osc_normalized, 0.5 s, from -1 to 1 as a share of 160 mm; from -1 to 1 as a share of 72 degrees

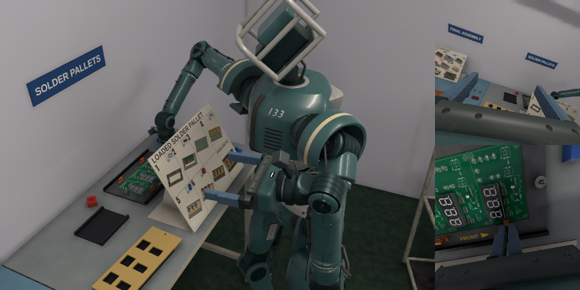R 254 -456 29, -1 0 -100, -81 -59 0, 5. L 409 276 513, 60 -80 -7, -79 -60 10, 110. Base. Camera 740 893 1041, -39 -74 -55, -87 48 -4

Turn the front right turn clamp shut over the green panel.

[-0.004, -0.001, 0.003, 0.000, 0.001, 0.003, 0.73, 0.000, 0.000, 0.000, 0.000, 0.000, 0.000, -1.00, 0.000, 0.000, 0.000]
